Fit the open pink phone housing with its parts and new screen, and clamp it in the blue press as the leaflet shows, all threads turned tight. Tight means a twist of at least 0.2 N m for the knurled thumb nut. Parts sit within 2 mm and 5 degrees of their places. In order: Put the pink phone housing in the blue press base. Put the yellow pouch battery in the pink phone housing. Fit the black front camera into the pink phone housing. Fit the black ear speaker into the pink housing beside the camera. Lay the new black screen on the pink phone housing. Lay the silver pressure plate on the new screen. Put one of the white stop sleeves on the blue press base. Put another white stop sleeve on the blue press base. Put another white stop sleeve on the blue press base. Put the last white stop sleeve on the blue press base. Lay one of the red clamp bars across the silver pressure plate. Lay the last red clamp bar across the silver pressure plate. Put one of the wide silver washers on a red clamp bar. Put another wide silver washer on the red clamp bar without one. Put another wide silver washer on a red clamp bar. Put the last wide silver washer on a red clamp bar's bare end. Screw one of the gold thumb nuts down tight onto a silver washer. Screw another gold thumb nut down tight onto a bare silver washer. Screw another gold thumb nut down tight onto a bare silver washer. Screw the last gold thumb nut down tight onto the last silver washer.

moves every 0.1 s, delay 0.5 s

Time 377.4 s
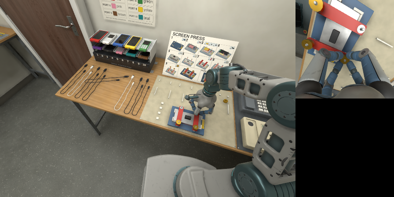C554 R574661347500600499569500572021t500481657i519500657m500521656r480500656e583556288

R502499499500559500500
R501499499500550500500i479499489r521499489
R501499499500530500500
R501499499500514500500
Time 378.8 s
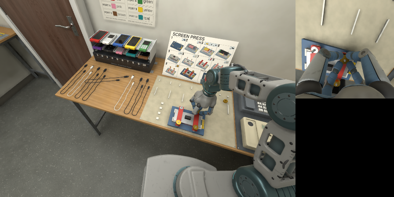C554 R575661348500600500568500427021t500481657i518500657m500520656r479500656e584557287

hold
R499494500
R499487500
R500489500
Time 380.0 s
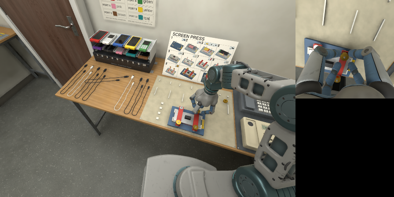C554 R575657348500600500567500426036t500472657i527500657m500527657r472500658e584556285

R544495521499456500500
R550498524500448500500
R553500524501444500500
R553502524500443500500
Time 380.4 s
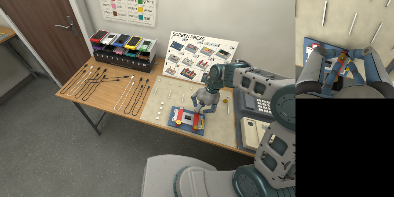C554 R578655349500600500572500430037t500472657i528500657m500528658r472500658e585556285

R551504524500445499500e520520523
R549508524501448499500
R544511519501457499500
R535515516500467499500
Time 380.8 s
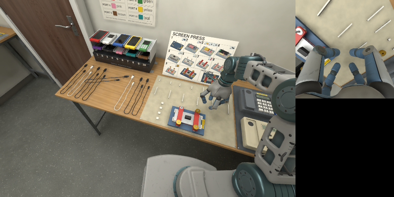C554 R595653357499600499598500483044t500469657i531500658m500531658r468500658e591559292

R522517511500480499500
R512516506501491499500
R505510503
hold
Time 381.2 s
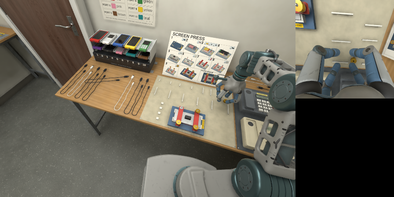C554 R617655367500600499582501558044t500469657i531500658m500531658r468500658e600567301

hold
R499499500500500500500
hold
hold
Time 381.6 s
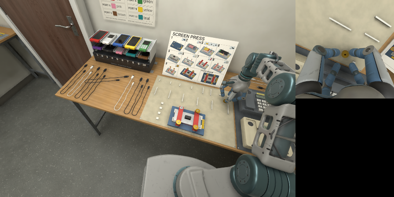C554 R628661372500600499559501581044t500469657i531500658m500531658r468500658e605573308

R499506500
R499512499
R500516499
R500515499501500501500
R500512500
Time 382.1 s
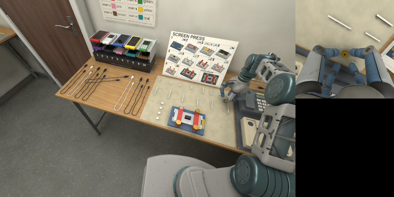C554 R628662372500600499558500581044t500469657i531500658m500531658r468500658e605573308

R500508500
hold
R500501500
hold
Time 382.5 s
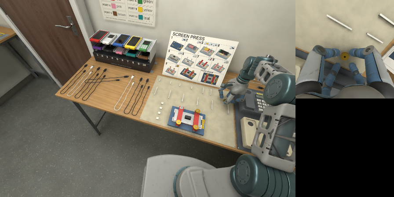C554 R628666372500600499558500581044t500469657i531500658m500531658r468500658e605574309

Rt500504500i495500500m500495500r505500500
hold
Rt500504500i495500500m500495500r505500500
Rt500504500i495500500m500495500r505500500
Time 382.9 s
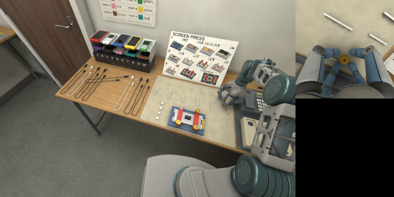C554 R628670372500600500558500581044t500469657i531500658m500531658r468500658e606576309

Rt500504500i495500500m500495500r505500500
Rt500504500i495500500m500495500r505500500
Rt500504500i495500500m500495500r505500500
Rt500504500i495500500m500495500r506500500
Rt500504501i499500500m500499500r501500500
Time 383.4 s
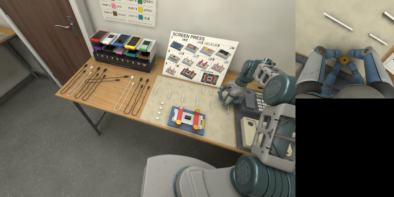C554 R628670372500600500558500581036t500472657i527500658m500527658r473500658e606576310

Rt500502499i494500497m500494497r506500497
Rt500508495i485500492m500485492r515500492
Rt500513492i478500487m500477487r523500487
Rt500514492i477500487m500477487r524500487
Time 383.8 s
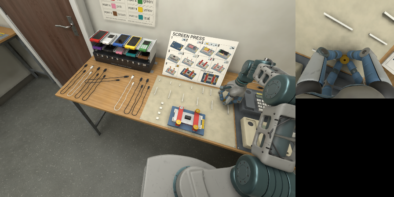C554 R628670372500600500558500581026t500477657i522500658m500522658r478500658e606576310

Rt500513494i478500488
Rm500478488
hold
hold
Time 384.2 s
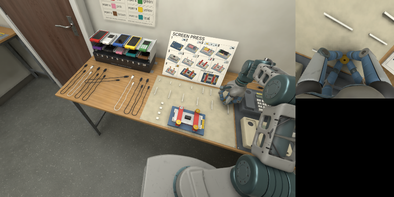C554 R628670372500600500558500581023t500479657i520500657m500520657r479500658e606576309

R499494499
R497487499
R493481498500496500500
R487477498500490500500
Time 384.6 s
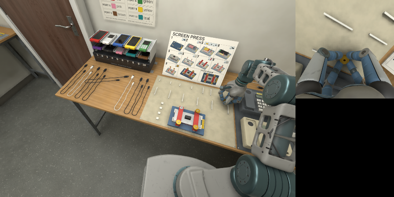C554 R628670372500600500558500581022t500480656i519500657m500520657r479500657e606576310

R479476496500479500500e489488488
R472477493500468500500e487489486
R466480491499457500500
R462482491499450500500
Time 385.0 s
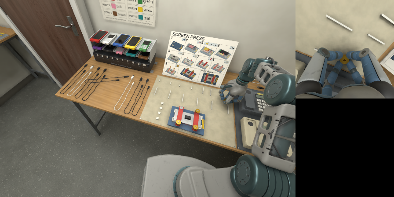C554 R627667372500600500558500581022t500480656i519500657m500520657r479500657e605574309

R460486492500447500500
R461489492500446500500
R462491491500446500500
R462492492500446500500e486495490
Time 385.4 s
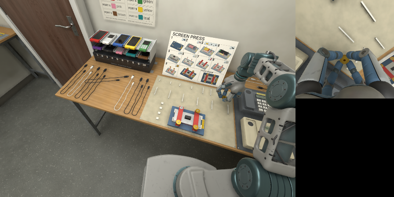C554 R617657369500600501526500597022t500480656i519500657m500520657r479500657e601569304

R462494492500446500500
R463495491499446500500
R462497492499446500500
R462498492500446500500
